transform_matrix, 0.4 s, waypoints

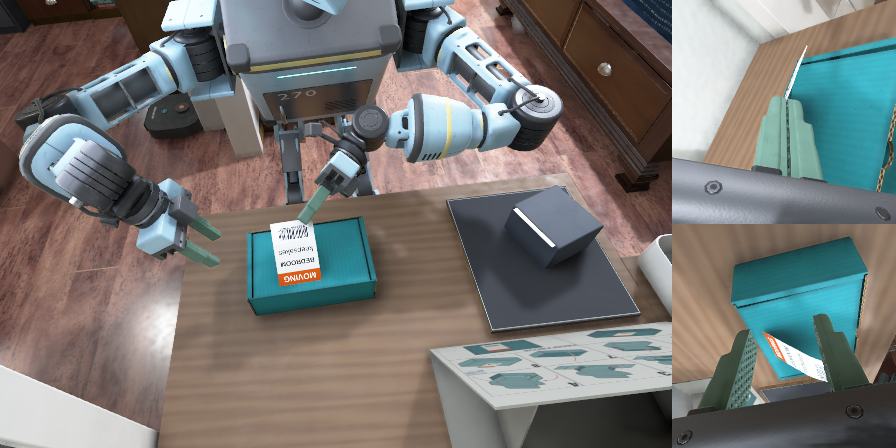R 567 -222 161, 1 43 -90, -100 0 -1, 44. L 517 -61 144, 67 -68 -30, -56 -19 -80, 0. Base. Camera 965 -24 708, -60 2 -80, 13 99 -7
right matrix: 0.003 -1.000 0.012 0.567 -0.902 0.002 0.432 -0.222 -0.432 -0.012 -0.902 0.161; gripper: 0.044
left matrix: -0.488 -0.562 0.668 0.517 -0.707 -0.194 -0.680 -0.061 0.512 -0.804 -0.303 0.144; gripper: 0.000
base: 0.000 0.000 0.000

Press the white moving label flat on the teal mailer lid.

right matrix: 0.003 -1.000 0.011 0.571 -0.902 0.002 0.432 -0.165 -0.432 -0.011 -0.902 0.145; gripper: 0.036
left matrix: -0.538 -0.573 0.618 0.497 -0.720 -0.069 -0.691 -0.061 0.438 -0.816 -0.376 0.108
